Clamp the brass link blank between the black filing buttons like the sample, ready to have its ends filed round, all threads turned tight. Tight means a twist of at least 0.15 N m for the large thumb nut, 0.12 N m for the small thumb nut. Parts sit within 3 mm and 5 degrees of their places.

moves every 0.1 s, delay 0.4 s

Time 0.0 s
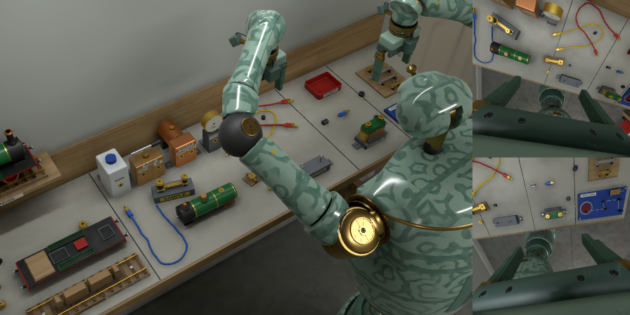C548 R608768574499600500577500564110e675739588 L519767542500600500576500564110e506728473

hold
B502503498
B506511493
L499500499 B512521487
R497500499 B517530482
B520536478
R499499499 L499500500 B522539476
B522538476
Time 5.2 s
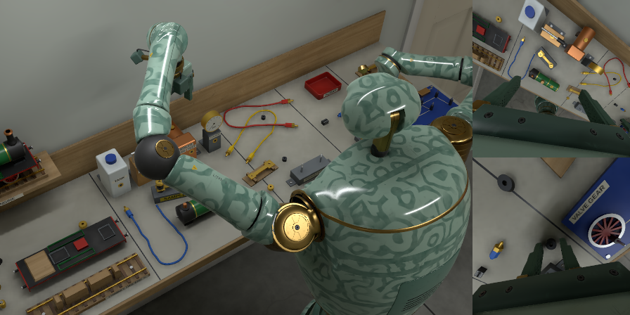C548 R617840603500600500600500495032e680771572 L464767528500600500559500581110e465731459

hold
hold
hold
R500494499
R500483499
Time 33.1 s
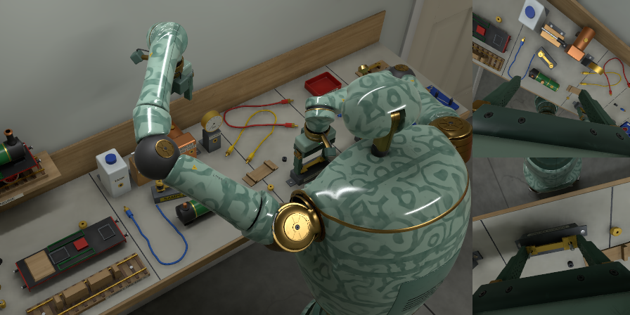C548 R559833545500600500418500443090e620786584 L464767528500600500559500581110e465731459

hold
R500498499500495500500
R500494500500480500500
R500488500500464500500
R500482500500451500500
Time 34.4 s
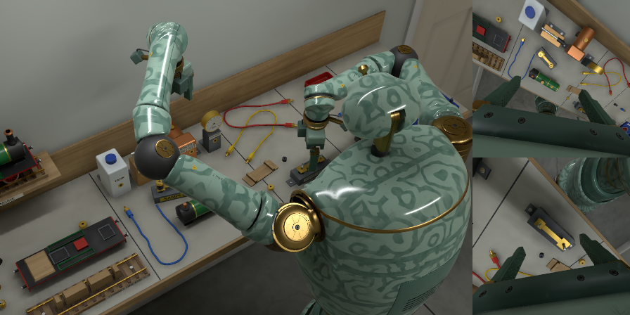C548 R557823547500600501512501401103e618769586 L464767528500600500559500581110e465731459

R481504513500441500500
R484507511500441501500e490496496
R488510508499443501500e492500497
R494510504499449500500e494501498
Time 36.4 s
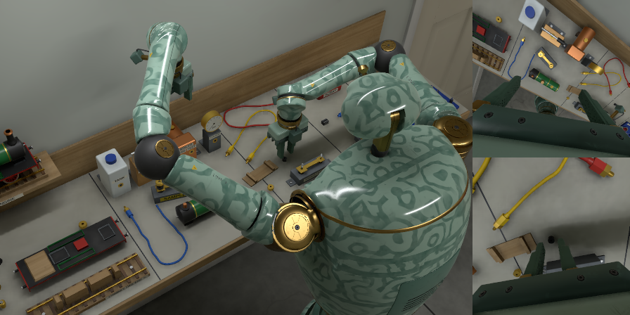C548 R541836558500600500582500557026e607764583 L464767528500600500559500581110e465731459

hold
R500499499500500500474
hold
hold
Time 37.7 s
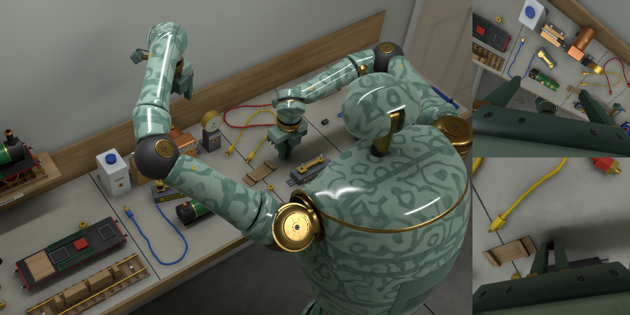C548 R541837558500600500582501557012e607764583 L464767528500600500559500581110e465731459

R546497490
R535506492
R521509494
R510507497
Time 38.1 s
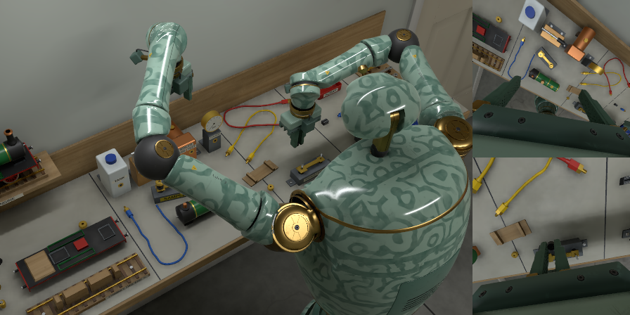C548 R551821555499600500582501557012e617754584 L464767528500600500559500581110e465731459

hold
hold
hold
R501501499500500501500
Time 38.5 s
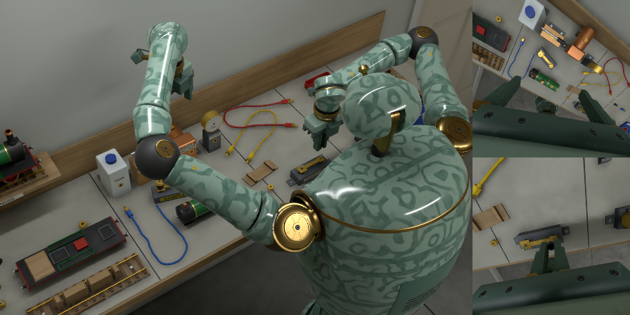C548 R565822551499600500582501557012e628754586 L464767528500600500559500581110e465731459

R501503498498500503500
R502504497497500504500
R502504498498500503500
R501505499499500502500
R500506499499500502500
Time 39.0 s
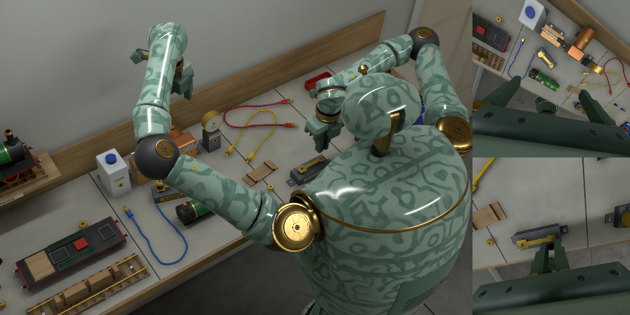C548 R566823551499600500582501557012e629755586 L464767528500600500559500581110e465731459

R500506499
R502505500
R502505501
R501506501
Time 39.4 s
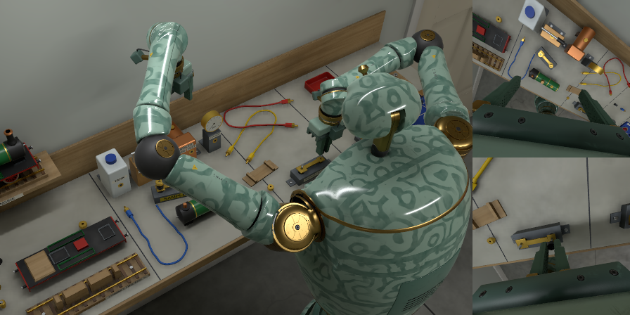C548 R567825551495600497582506557012e632758587 L464767528500600500559500581110e465731459

R501506501
R501506501
R501506501
R501506500502500497500
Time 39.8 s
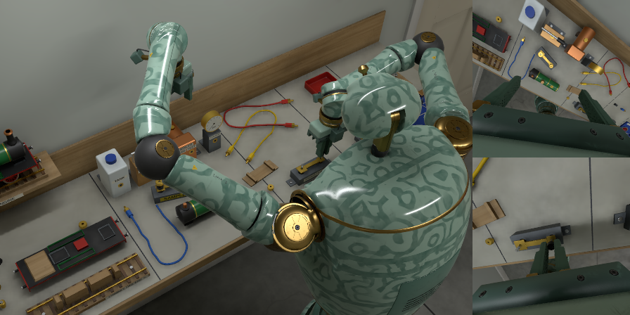C548 R567827550494600496582508557012e633760587 L464767528500600500559500581110e465731459

R500505500503500495500
R500504500504500495500
R500502500
hold
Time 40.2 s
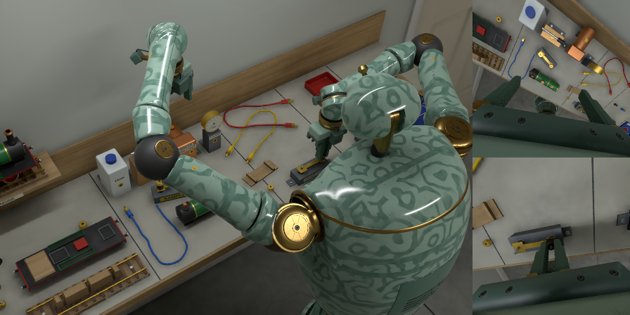C548 R567829550494600496582508557012e633761587 L464767528500600500559500581110e465731459

hold
hold
R500500500500500500520
hold
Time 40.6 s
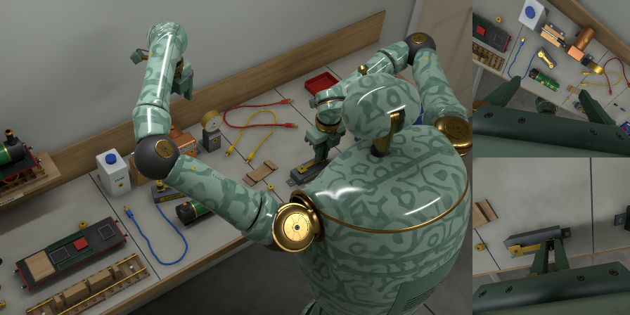C548 R567831550499600500582500557012e628760587 L464767528500600500559500581110e465731459

hold
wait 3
R501497499500501500500
R501488499500504499500
R502478503500506499500
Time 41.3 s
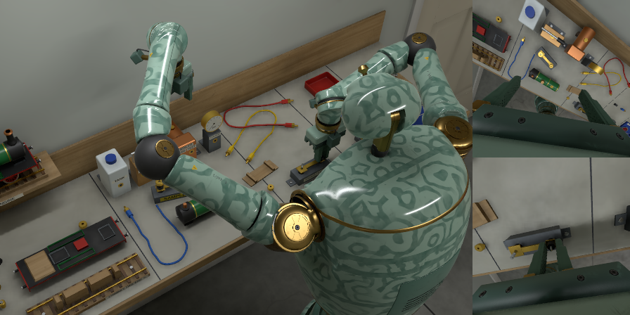C548 R567831551499600500582501557032e628760587 L464767528500600500559500581110e465731459

R506469513500508500500
R513467526500510500500
R519474537500511500500
R522484544500511500500
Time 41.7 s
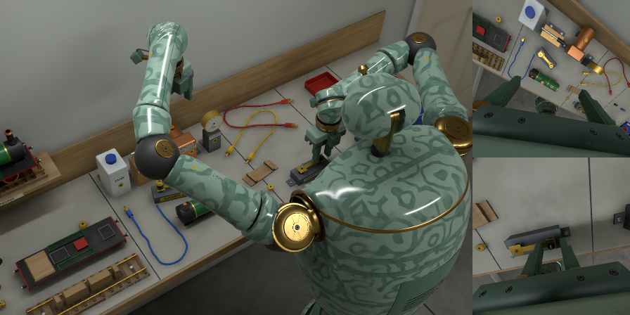C548 R567829550500600500583500555032e628759587 L464767528500600500559500581110e465731459

R524492548500510499500
R524497549501510499500
R525499550501510500500
R525500550501511500500
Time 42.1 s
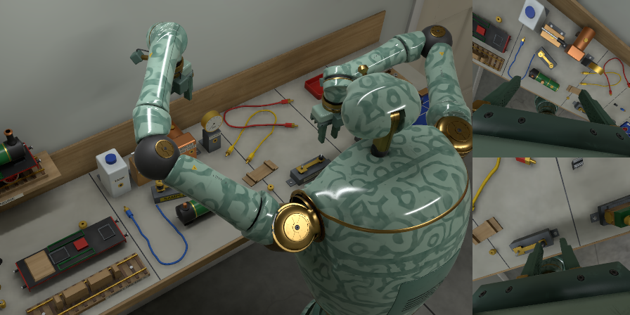C548 R571817560499600500590501543032e639753586 L464767528500600500559500581110e465731459

R525501550501511499500
R524500550501511499500
R524500550500510499500
R525501550500510500500
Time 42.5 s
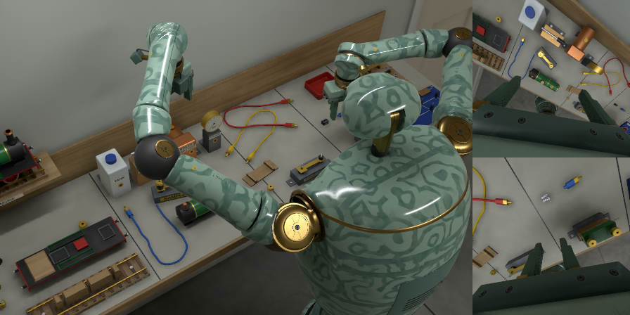C548 R582815580499600500595501530032e654753583 L464767528500600500559500581110e465731459

R525504550501510500500
R524507549501511499500
R523514547501511499500
R521522543501510499500
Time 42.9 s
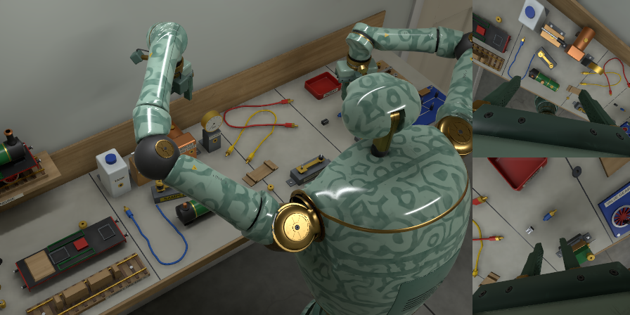C548 R592815600500600499599501515032e662754581 L464767528500600500559500581110e465731459

R517531534501510499500
R511535522501510499500
R505531511501509500500
R502523504501507500500
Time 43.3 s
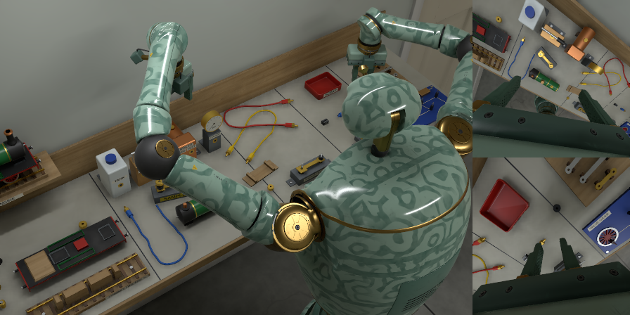C548 R603818620499600499600501499032e663757581 L464767528500600500559500581110e465731459

R500511501501504500500
R500504499
hold
hold
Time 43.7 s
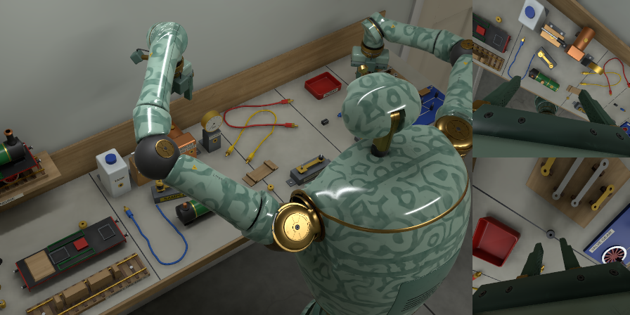C548 R608830630500600499599500485032e660763582 L464767528500600500559500581110e465731459

R500508500
R500516500
R500519500
R500515500
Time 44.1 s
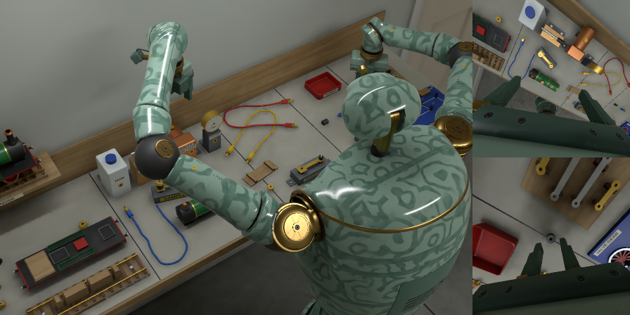C548 R608834631500600500598500482032e660764582 L464767528500600500559500581110e465731459

R500509500
hold
R501500499
hold
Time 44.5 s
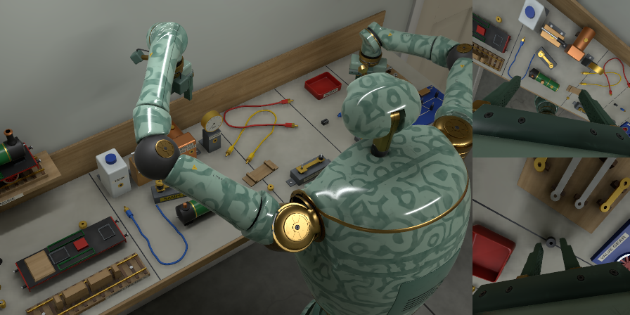C548 R608839631500600500598500482032e660766583 L464767528500600500559500581110e465731459

R501500499500500500468
R500499500
hold
hold
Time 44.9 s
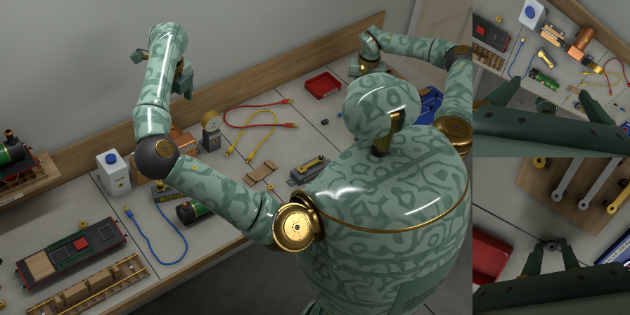C548 R608841631500600500598500482032e659767583 L464767528500600500559500581110e465731459

R500498499
R500488499
R500476499
R498462496500498500500
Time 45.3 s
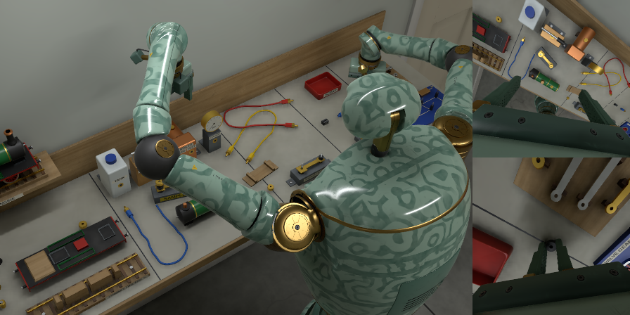C548 R608841631500600500598500482018e659767583 L464767528500600500559500581110e465731459

R494454490500496500500
R487454479500496500500
R481461468500496500500
R476473459500496499500
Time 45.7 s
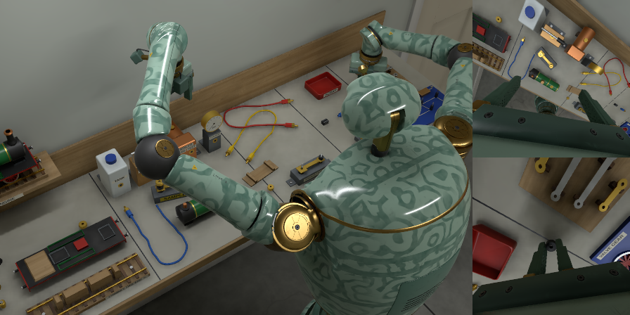C548 R608835631500600500598500482018e660765583 L464767528500600500559500581110e465731459

R473483454499495500500
R471492451499495500500
R471496451499495500500
R470499450499496500500
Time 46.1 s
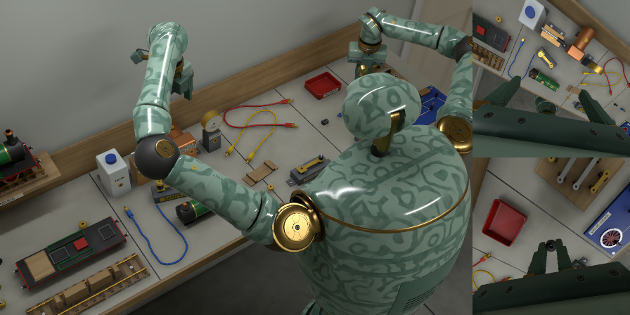C548 R602817621500600501599501488018e662758581 L464767528500600500559500581110e465731459

R470500449499496500500
R470500450500495501500
R470500450500495501500
R470500450499495501500
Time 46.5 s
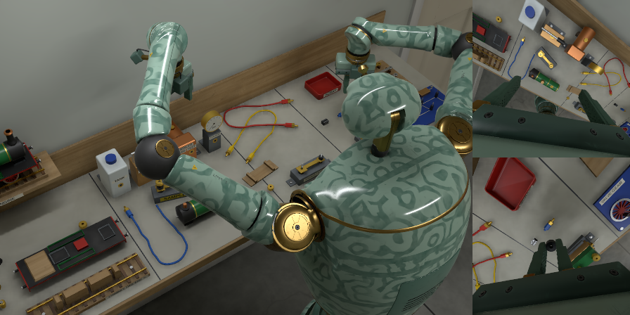C548 R590814602500600501600500495018e660755582 L464767528500600499559500581110e465731459

R470500450499496500500
R470500449499496500500
R470501449499495501500
R470502449499495501500
